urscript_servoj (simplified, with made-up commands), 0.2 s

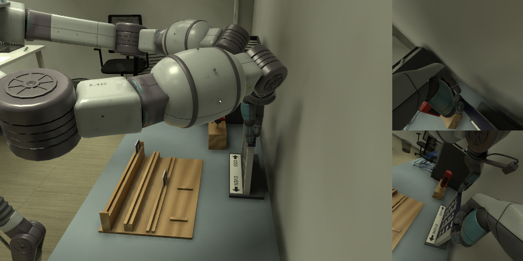R joints 102 14 -78 53 103 -65 -47, 898 65 1010, 0 1 -100, 19 98 1, 23, tips 22 36 154, 30 81 155, 6 80 155. L joints 95 31 -69 73 35 -103 95, 906 283 1010, 1 0 -100, -44 -90 0, 23, tips 21 -36 153, 30 -80 154, 5 -79 155. Torso joints 490. Base. Camera 808 -720 1433, -7 88 -47, 100 8 0
right: servoj([1.7809, 0.2472, -1.3584, 0.9221, 1.7957, -1.1282, -0.8203])
right: rq_move(205)
right: set_thumb([0.022, 0.036, 0.154])
right: set_index([0.030, 0.081, 0.155])
right: set_middle([0.006, 0.080, 0.155])
left: servoj([1.6549, 0.5488, -1.1957, 1.2803, 0.6149, -1.7942, 1.6609])
left: rq_move(205)
left: set_thumb([0.021, -0.036, 0.153])
left: set_index([0.030, -0.080, 0.154])
left: set_middle([0.005, -0.079, 0.155])
set_torso([0.490])
set_base([0.000, 0.000, 0.0000])

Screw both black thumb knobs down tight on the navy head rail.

right: servoj([1.7819, 0.2373, -1.3541, 0.9035, 1.8022, -1.1459, -0.8526])
right: rq_move(217)
right: set_thumb([0.022, 0.039, 0.153])
right: set_index([0.030, 0.079, 0.154])
right: set_middle([0.006, 0.080, 0.154])
left: servoj([1.6575, 0.5404, -1.1987, 1.2688, 0.6104, -1.8090, 1.6692])
left: rq_move(220)
left: set_thumb([0.021, -0.040, 0.153])
left: set_index([0.030, -0.077, 0.154])
left: set_middle([0.005, -0.076, 0.154])
